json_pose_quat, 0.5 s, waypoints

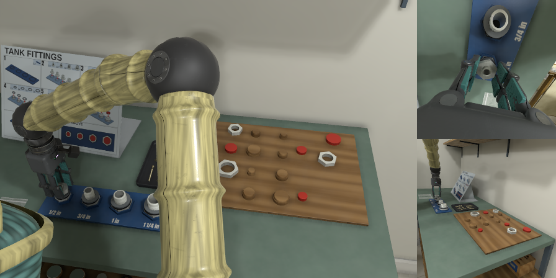R 601 251 60, 0 1 -100, -99 10 0, 37. Base. Camera -39 -262 869, 73 11 -67, 14 -99 -1
{"arm": {"position": [0.601, 0.251, 0.060], "rotation": [0.002, -0.669, 0.743, 0.003], "gripper": 0.037}, "base": [0.000, 0.000, 0.000]}

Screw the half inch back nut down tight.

{"arm": {"rotation": [-0.002, -0.675, 0.738, 0.000], "gripper": 0.049}, "base": [0.001, 0.000, 0.000]}
